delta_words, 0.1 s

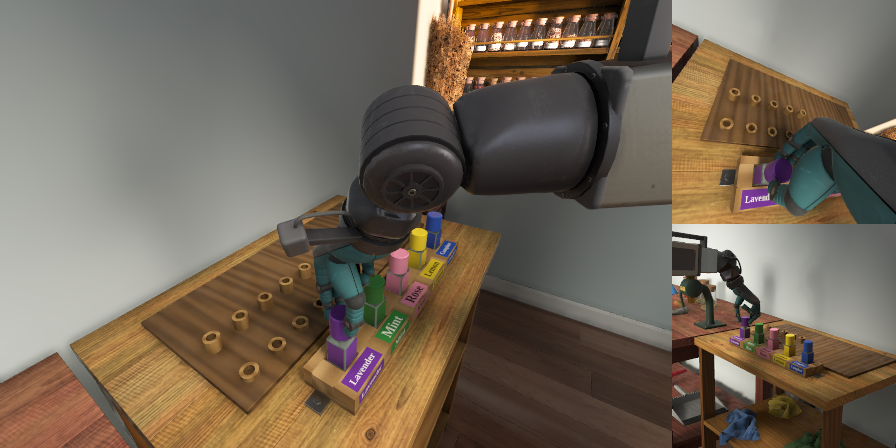R 1 270 280, 5 99 -15, -40 16 90, 23, tips 14 25 122, 24 64 123, 6 63 122, -8 29 64, -17 31 57. Camera 367, -1 46 89, 100 2 0

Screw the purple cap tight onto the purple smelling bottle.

R right 1 down 1 away 1 tipaway 1 cw 27 tipright 1 close 15t502512496i499493499m500495498r500500498l501500501
